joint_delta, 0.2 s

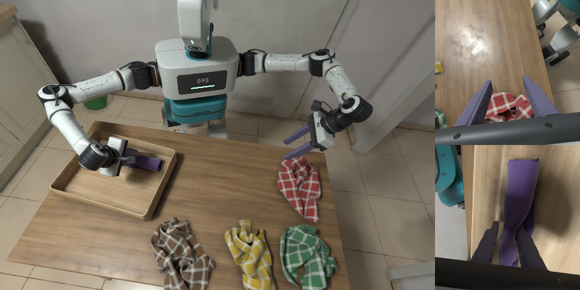R joints 107 68 -106 99 -55 109 -26, 314 -330 35, -52 24 -82, 71 -42 -57, 34. L joints 121 42 -113 66 -41 99 -90, 495 240 157, -19 -42 -88, -91 41 0, 60. Torso joints 194. Base. Camera 870 -168 800, -56 20 -80, 26 96 6

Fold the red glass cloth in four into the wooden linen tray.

R502502501505502501504500 B500500500
